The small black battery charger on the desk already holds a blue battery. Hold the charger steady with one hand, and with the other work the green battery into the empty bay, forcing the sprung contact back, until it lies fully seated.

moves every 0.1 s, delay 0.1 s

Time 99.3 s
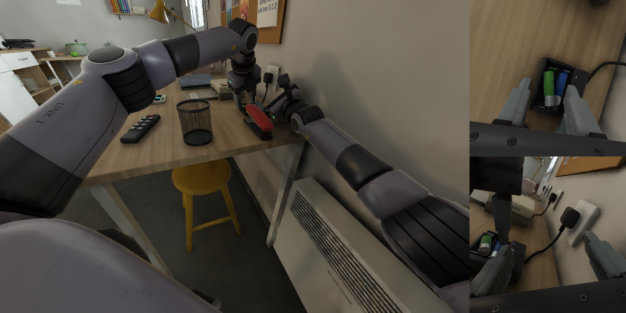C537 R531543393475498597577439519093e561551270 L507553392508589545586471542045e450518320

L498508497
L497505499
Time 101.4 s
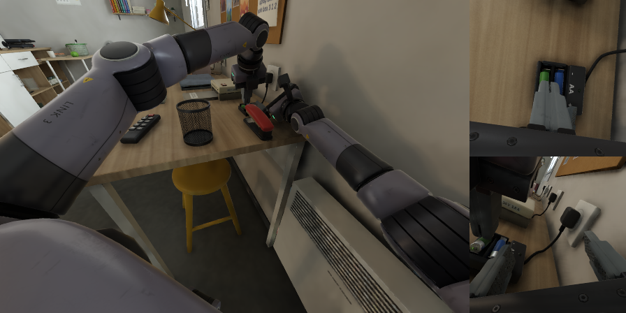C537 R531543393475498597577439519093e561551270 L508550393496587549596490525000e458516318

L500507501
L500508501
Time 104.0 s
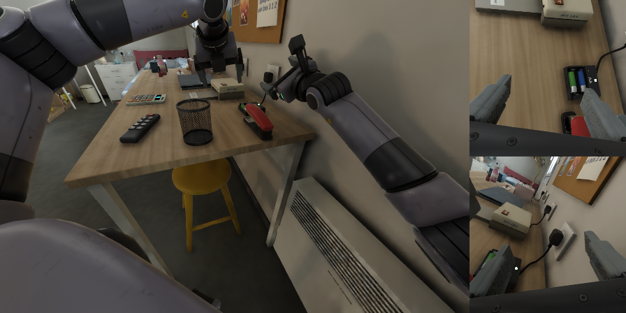C537 R532524381476500597576438519094e572554267 L488531381504577563599489507094e424507314

L499499500
hold
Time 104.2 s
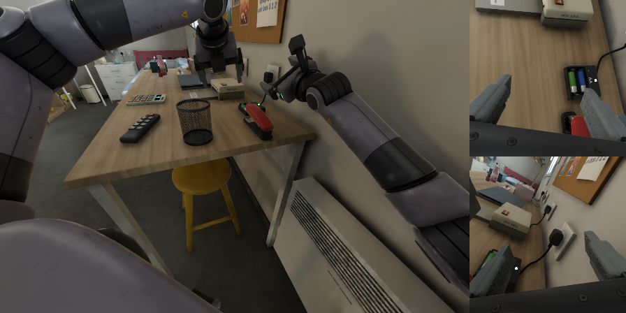C537 R532524381476500597576438519094e572554267 L488531381504577563599489507094e424507314

hold
hold
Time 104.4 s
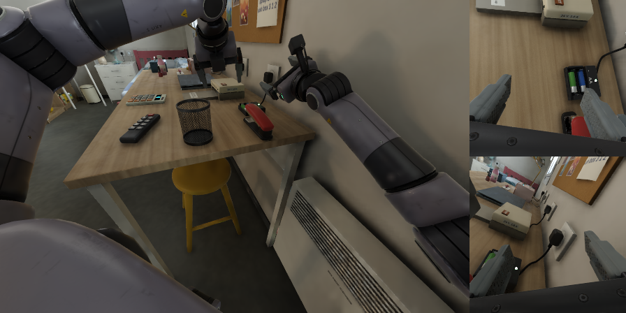C537 R532524381476500597576438519094e572554267 L488531381504577563599489507094e424507314

hold
hold
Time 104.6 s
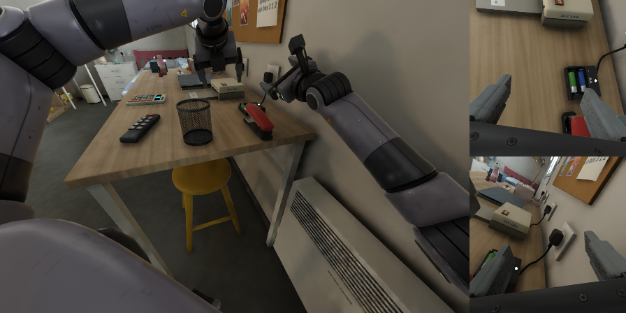C537 R532524381476500597576438519094e572554267 L488531381504577563599489507094e424507314

hold
hold
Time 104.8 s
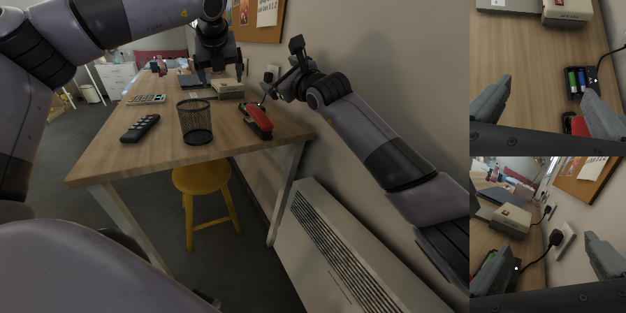C537 R532524381476500597576438519094e572554267 L488531381504577563599489507094e424507314

hold
hold
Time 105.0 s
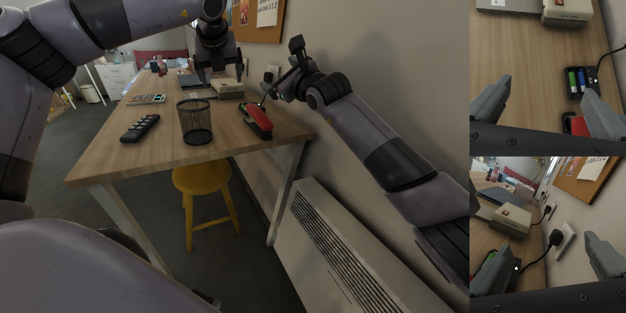C537 R532524381476500597576438519094e572554267 L488531381504577563599489507094e424507314

hold
hold
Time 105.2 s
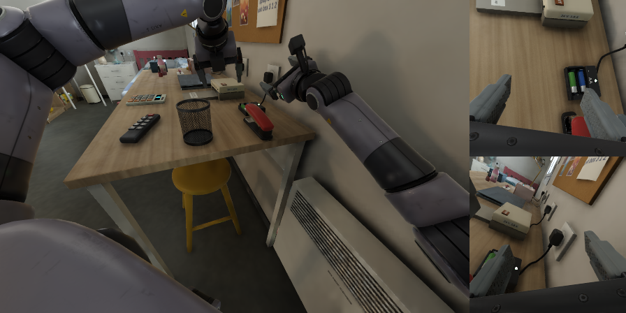C537 R532524381476500597576438519094e572554267 L488531381504577563599489507094e424507314

hold
hold
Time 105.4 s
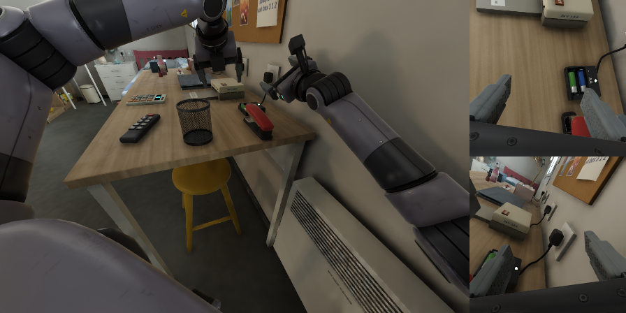C537 R532524381476500597576438519094e572554267 L488531381504577563599489507094e424507314

hold
hold
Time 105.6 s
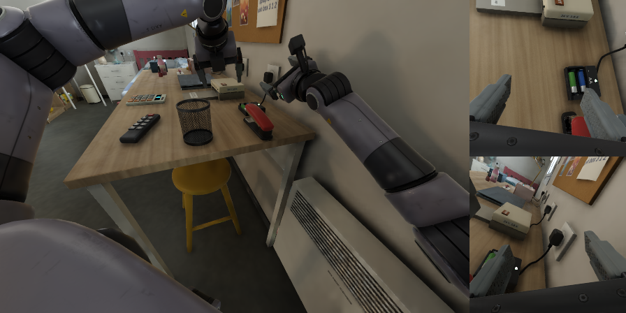C537 R532524381476500597576438519094e572554267 L488531381504577563599489507094e424507314

done
